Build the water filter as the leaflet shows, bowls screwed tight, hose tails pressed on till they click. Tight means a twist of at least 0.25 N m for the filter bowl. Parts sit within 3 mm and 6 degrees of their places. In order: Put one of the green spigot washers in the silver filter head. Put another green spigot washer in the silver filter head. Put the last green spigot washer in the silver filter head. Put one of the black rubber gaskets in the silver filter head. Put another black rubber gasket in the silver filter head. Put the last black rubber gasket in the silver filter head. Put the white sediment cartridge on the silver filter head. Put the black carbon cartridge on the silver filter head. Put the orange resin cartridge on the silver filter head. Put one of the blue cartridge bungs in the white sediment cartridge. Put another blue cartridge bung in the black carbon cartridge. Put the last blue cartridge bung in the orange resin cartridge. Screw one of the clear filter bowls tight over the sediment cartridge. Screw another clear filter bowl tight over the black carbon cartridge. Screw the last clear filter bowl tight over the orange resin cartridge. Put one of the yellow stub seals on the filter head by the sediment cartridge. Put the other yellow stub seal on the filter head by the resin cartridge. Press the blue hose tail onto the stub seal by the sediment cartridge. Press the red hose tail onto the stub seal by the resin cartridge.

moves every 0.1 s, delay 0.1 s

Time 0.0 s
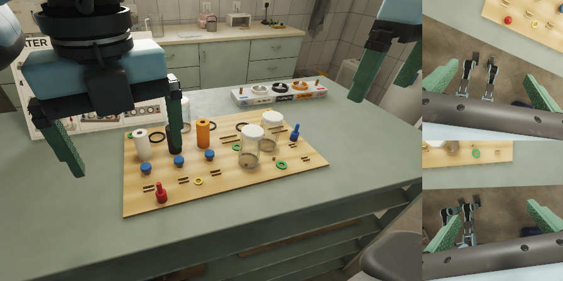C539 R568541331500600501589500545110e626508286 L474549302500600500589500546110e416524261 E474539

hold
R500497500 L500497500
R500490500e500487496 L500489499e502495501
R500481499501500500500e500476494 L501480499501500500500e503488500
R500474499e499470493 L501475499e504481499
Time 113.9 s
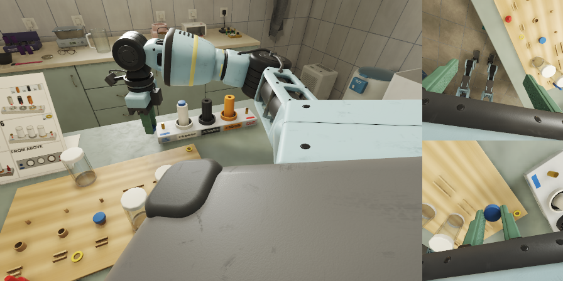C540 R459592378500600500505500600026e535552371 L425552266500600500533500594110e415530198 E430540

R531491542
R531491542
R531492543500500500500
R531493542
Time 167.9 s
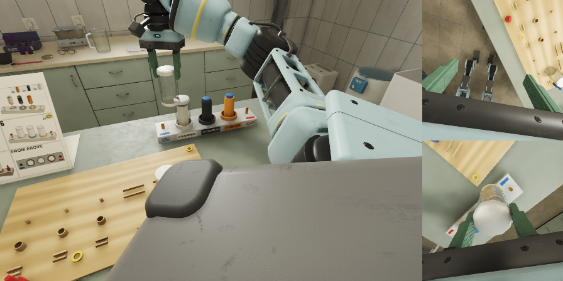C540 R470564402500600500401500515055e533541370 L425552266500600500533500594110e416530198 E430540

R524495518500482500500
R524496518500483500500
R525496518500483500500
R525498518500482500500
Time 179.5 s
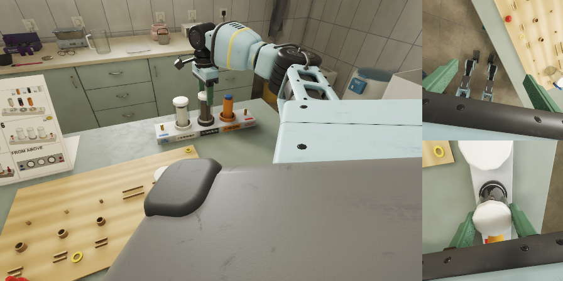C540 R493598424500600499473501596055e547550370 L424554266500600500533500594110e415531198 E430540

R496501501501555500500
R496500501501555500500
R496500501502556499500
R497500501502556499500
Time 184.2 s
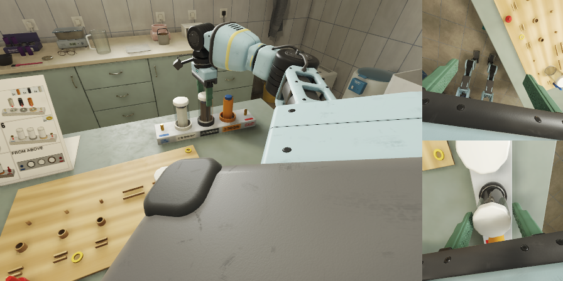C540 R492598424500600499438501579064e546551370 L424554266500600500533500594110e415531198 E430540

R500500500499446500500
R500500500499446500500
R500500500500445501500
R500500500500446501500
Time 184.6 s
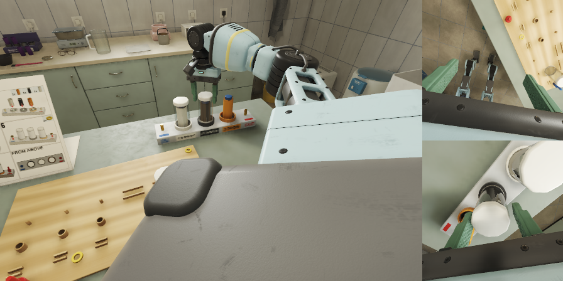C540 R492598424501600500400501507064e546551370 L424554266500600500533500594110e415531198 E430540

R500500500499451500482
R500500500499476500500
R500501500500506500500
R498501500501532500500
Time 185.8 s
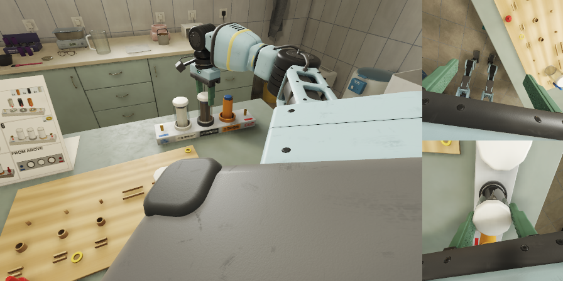C540 R493598424500600499455500589055e546551370 L424554266500600500533500594110e414531198 E430540

R496501500501556499500
R496500500501556499500
R496500501501555500500
R496500501501555500500
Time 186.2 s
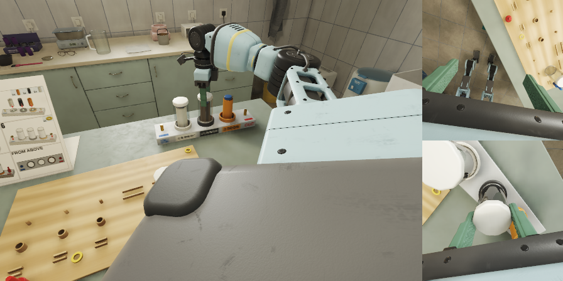C540 R493599424500600499536501593055e546551370 L424554266500600500533500594110e414531198 E430540

R496500501502556500500
R496500502502556499500
R497500502502556499500
R497500502502556499500
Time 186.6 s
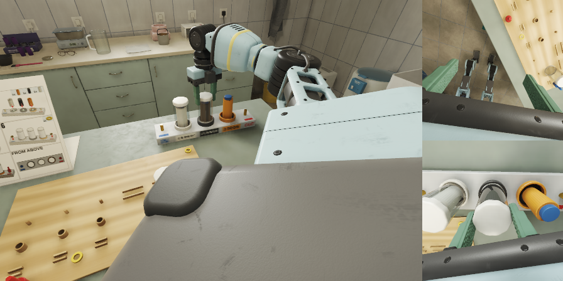C540 R493599424499600499593501536055e547552370 L424554266500600500533500594110e414531198 E430540

R497500502502556499500
R498500502502556498500
R498500502501556498500
R498500501501555498500
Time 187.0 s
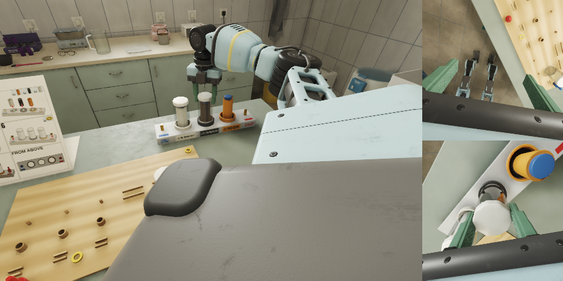C540 R493599424499600500589501454055e547552370 L424554266500600500533500594110e414531198 E430540

R498500501501556498500e499497501
R498499501501556499500
R498499501500555499500
R499499501500556499500
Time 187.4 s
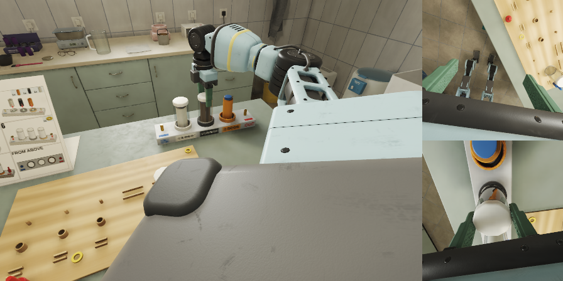C540 R493599424500600501526501403055e547551370 L424554266500600500533500594110e414531198 E430540

R499499500501552499500
R498499500500533500500
R498499501500512500500
hold
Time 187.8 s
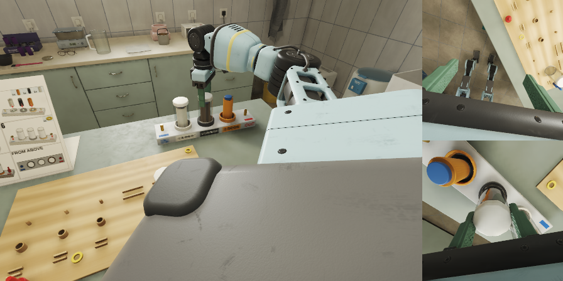C540 R493599424500600500467500406055e546551370 L424554266500600500533500594110e415531197 E430540

hold
R499500500500500500500
hold
hold
hold
R500500500
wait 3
R499500500500499500514
R499499500500494500509
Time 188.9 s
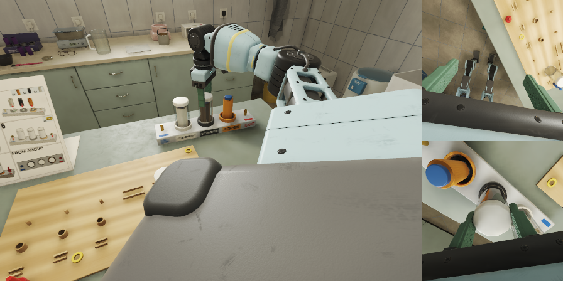C540 R493599424500600500468500405055e547551370 L424554266500600500533500594110e415531198 E430540

R499499500500484500500
R499499501500469500500
R500500500499457500500
R500500500499451500500
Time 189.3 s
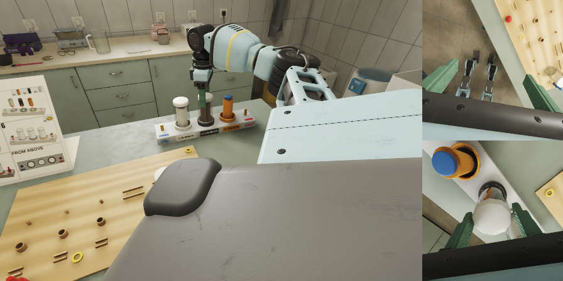C540 R492599424500600501502501400064e546551370 L424554266500600500533500594110e415531198 E430540

R500500500499450501500
R500500500499450501500
R500500500500449500500
R500500500500449500500
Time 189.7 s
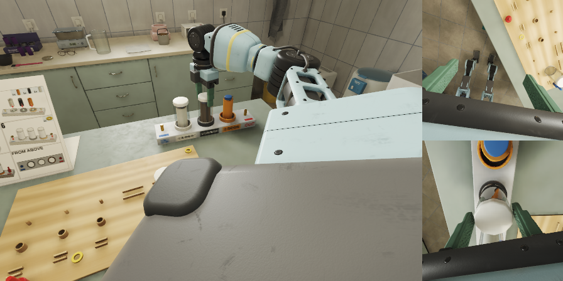C540 R492599424500600500571501430064e547552370 L424554266500600500533500594110e415531198 E430540

R500500500499450500500
R500500500499450500500
R500500500499450501500
R500500500499450501500
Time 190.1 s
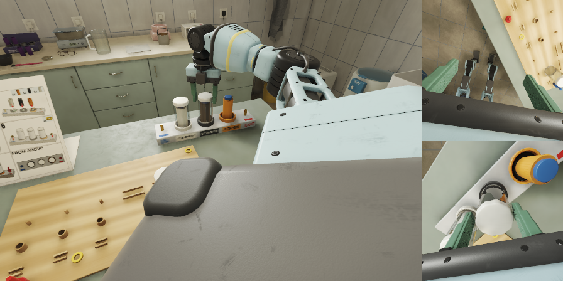C540 R492599424500600500600500500064e547552370 L424554266500600500533500594110e415531197 E430540

R500500500500450500500
R500500500500450500500
R500500500499450500500
R500500500499450500500
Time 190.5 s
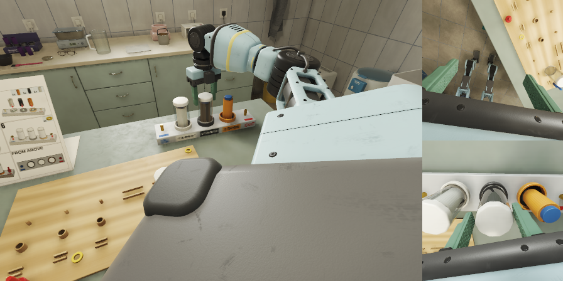C540 R492599424499600500572501569064e546552370 L424554266500600500533500594110e415531198 E430540

R500500500499450500500
R500500500500450500500
R500500500500449501500e502496501
R500500500499449501500
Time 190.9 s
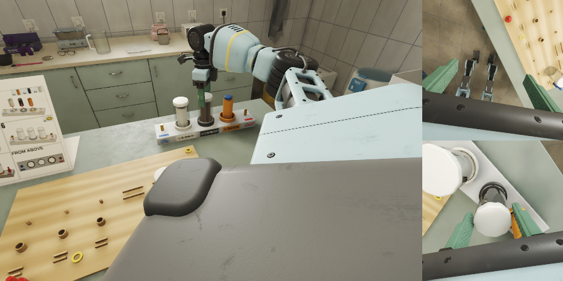C540 R492599424500600500504500600064e546552370 L424554266500600500533500594110e415531197 E430540

R500500500499450500500
R500501500500450500500
R500500500500450500500
R501499500500450500500
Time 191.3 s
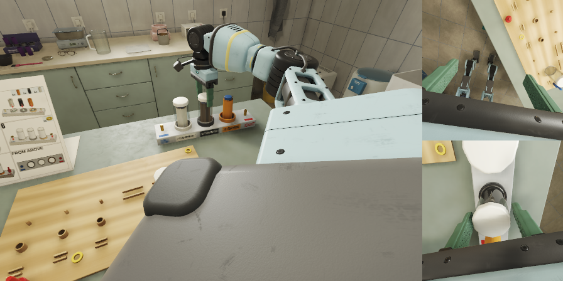C540 R492599424500600500433500574064e546552370 L424554266500600500533500594110e415531197 E430540

R500500500499455500482
R500501500499479500500
R500502500500507500500
R498502500501529501500
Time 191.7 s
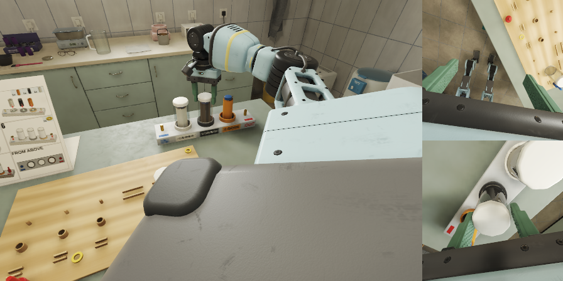C540 R493599424501600499407501536055e546552370 L424554266500600500533500594110e414531198 E430540

R498502500501543500500
R497502500501549500500
R497502500501550500500
R497501500501550500500
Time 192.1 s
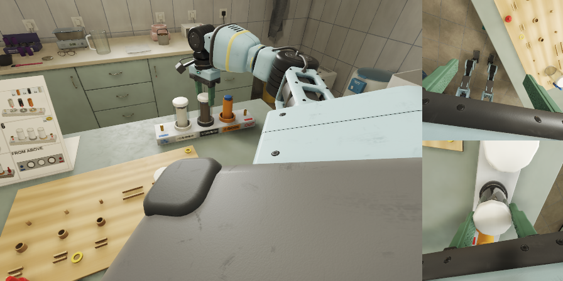C540 R493599424500600499447501585054e546552370 L424554266500600500533500594110e414531198 E430540

R497501501501549500500
R497501501502549499500
R497501501502550499500
R497501501502550500500
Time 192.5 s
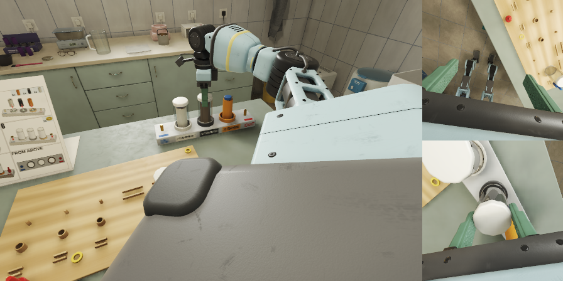C540 R493599424500600499518501598054e546552370 L424554266500600500533500595110e414531198 E430540

R497501501502550500500
R497501501502550499500
R497501501502547499500
R498501501502536499500e502496501
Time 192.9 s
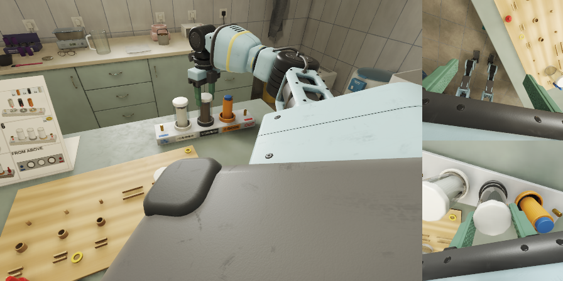C540 R493599424499600498580502560054e546552370 L424554266500600500533500594110e414531198 E430540

R498501501502525499500
R498501501502520499500
R498500501502519498500
R498500501501519498500
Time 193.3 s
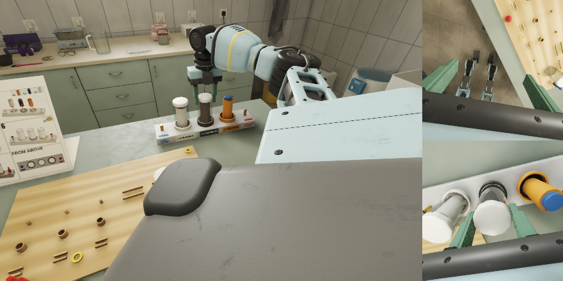C540 R493599424498600499597502526054e547551370 L424554266500600500533500594110e414531198 E430540

R498500501501519498500
R498500501501519498500
R498500501501519498500
R498500501501519498500
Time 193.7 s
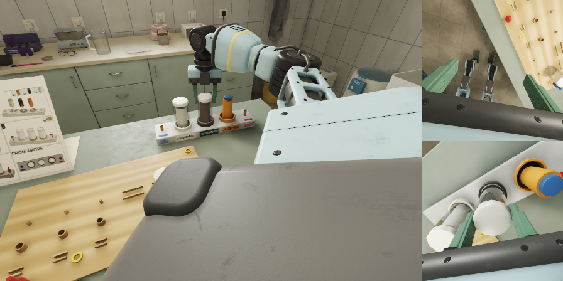C540 R492599424498600499600502498054e547551370 L424554266500600500533500594110e414531198 E430540

R498500501501519498500
R498500501501519498500
R498500501501519498500
R498500501500519498500
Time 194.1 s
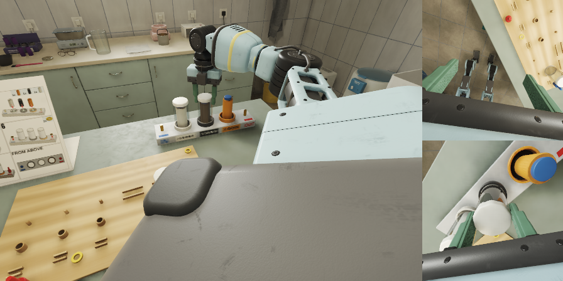C540 R492599424498600500596502471054e547551370 L424554266500600500533500594110e414531198 E430540

R498500501500519499500
R498500500500519499500
R498500500500519499500
R498500501500519499500
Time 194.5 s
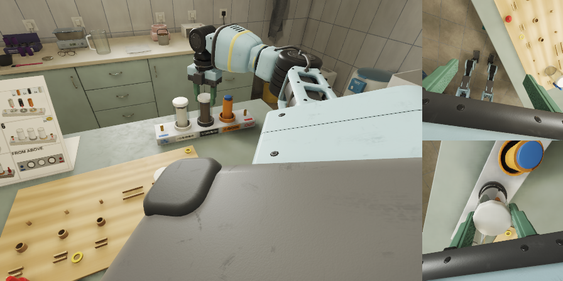C540 R493599424498600501584502445054e548551370 L424554266500600500533500594110e414531198 E430540

R498500501500519498500
R498500501500519499500
R498500500500519499500
R498500500500519499500
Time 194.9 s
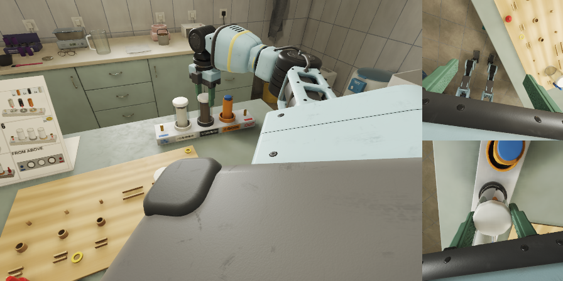C540 R493599424499600501565501424054e547552370 L424554266500600500533500594110e414531198 E430540

R498500501499519499500
R498500501499519499500
R498500500500519499500
R498500500500519499500
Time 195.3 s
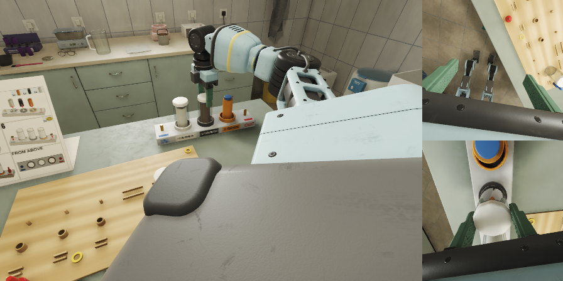C540 R493599424500600501542501409054e547552370 L424554266500600500533500594110e414531198 E430540

R498500500500519500500
R498500501500519500500
R498500501500518500500
R498500501500519500500
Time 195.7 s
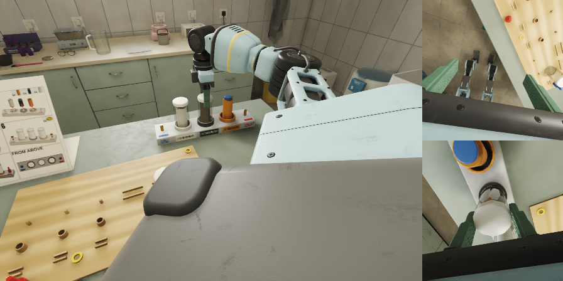C540 R493600424500600501515501401054e547552370 L424554266500600500533500594110e414531198 E430540

R498500501500519500500
R498500501500519500500
R498499501500518500500
R498499501500511500500
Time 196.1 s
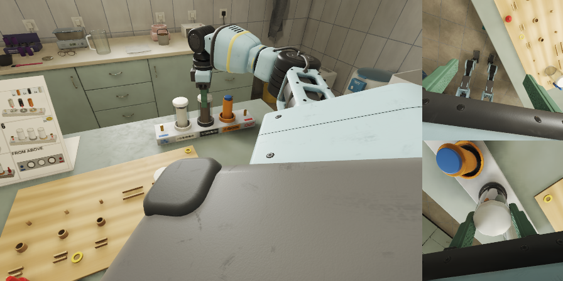C540 R493600424500600501488501401054e547552370 L424554266500600500533500594110e414531198 E430540

R498499501500504500500
hold
hold
R500500500500500500500
hold
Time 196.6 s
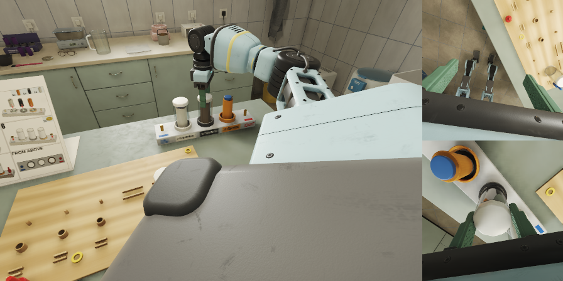C540 R493600424500600501482501402054e547552370 L424554266500600500533500594110e414531198 E430540

hold
hold
R499500500500493500514
R498499500500483500509
R499500500499468500500
